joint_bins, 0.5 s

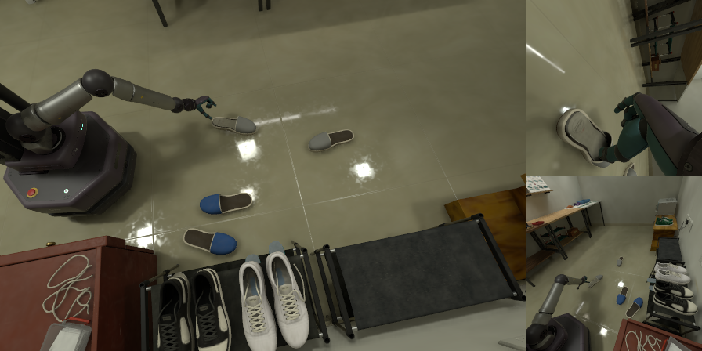R joints -19 75 6 69 -33 -15 -32, 699 296 127, 57 -15 -81, 27 96 2, 49, tips 15 3 124, 15 90 126, 6 44 74, -10 40 66, -21 39 59. Torso joints 79. Base. Camera 987 -575 1308, -1 36 -93, 100 -5 -3

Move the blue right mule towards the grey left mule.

128 128 128 128 128 128 128 129 128 128 128 128 128 128 128 128 128 128 128 128 128 128 128 128 192 139 101
